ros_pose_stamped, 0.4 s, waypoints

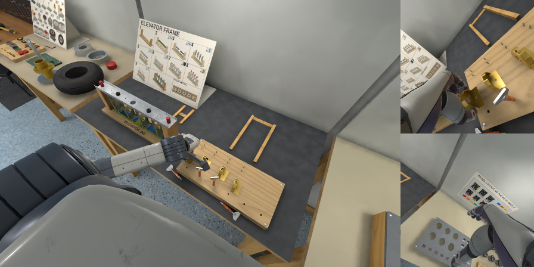R 392 -470 556, 0 0 -100, 100 0 0, 96, tips 15 -12 123, 21 106 124, 4 106 125, -13 107 122, -28 104 102. L 400 292 74, -4 20 -98, -100 -8 2, 27, tips 15 -18 124, 15 -75 125, 7 -44 65, -10 -40 58, -21 -41 53. Base. Camera 113 42 699, 51 34 -79, 56 -83 0
right_pose: {position: {x: 0.3919, y: -0.4698, z: 0.5563}, orientation: {x: -0.707, y: -0.707, z: 0.000, w: 0.000}}
right_gripper: {position: 0.0960}
right_thumb: {thumb_x: 0.0150, thumb_y: -0.0120, thumb_z: 0.1231}
right_index: {index_x: 0.0211, index_y: 0.1056, index_z: 0.1242}
right_middle: {middle_x: 0.0040, middle_y: 0.1063, middle_z: 0.1253}
right_ring: {ring_x: -0.0125, ring_y: 0.1067, ring_z: 0.1216}
right_little: {little_x: -0.0281, little_y: 0.1044, little_z: 0.1022}
left_pose: {position: {x: 0.3996, y: 0.2925, z: 0.0737}, orientation: {x: -0.730, y: 0.676, z: 0.083, w: 0.061}}
left_gripper: {position: 0.0267}
left_thumb: {thumb_x: 0.0150, thumb_y: -0.0176, thumb_z: 0.1240}
left_index: {index_x: 0.0148, index_y: -0.0749, index_z: 0.1251}
left_middle: {middle_x: 0.0066, middle_y: -0.0437, middle_z: 0.0654}
left_ring: {ring_x: -0.0099, ring_y: -0.0403, ring_z: 0.0584}
left_little: {little_x: -0.0215, little_y: -0.0405, little_z: 0.0529}
base: {forward: 0.0000, left: 0.0000, turn_left: 0.000}

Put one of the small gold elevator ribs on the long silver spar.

right_pose: {position: {x: 0.3916, y: -0.4697, z: 0.5564}, orientation: {x: -0.707, y: -0.707, z: 0.000, w: 0.000}}
left_pose: {position: {x: 0.3960, y: 0.3331, z: 0.1609}, orientation: {x: -0.730, y: 0.676, z: 0.084, w: 0.061}}
left_gripper: {position: 0.0118}
left_thumb: {thumb_x: 0.0154, thumb_y: -0.0290, thumb_z: 0.1222}
left_index: {index_x: 0.0161, index_y: -0.0629, index_z: 0.1232}
left_middle: {middle_x: 0.0066, middle_y: -0.0447, middle_z: 0.0630}
left_ring: {ring_x: -0.0099, ring_y: -0.0412, ring_z: 0.0567}
left_little: {little_x: -0.0215, little_y: -0.0417, little_z: 0.0506}
